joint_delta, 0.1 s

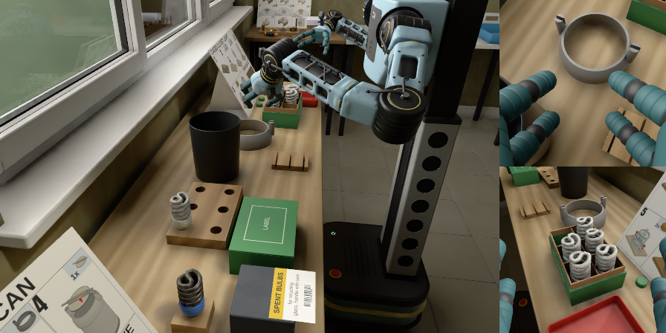R joints -34 32 57 115 -57 98 -160, 300 -362 1000, 40 86 -30, 91 -42 0, 112, tips 19 -66 131, 19 66 131, -19 66 131, -19 -66 131. L joints 8 68 -6 127 93 -64 60, 437 196 976, 33 -61 -72, -90 -43 -4, 38, tips 19 27 131, 19 -28 131, -19 -27 131, -19 27 131. Torso joints 678. Base. Camera 297 1252 1373, 13 -85 -51, -99 -15 0

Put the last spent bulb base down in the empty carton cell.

R500500501501500500501500t500500500i500500500m500500500r500500500 L288500748478522493482501t500500500i500500500m500500500r500499500 B500500500
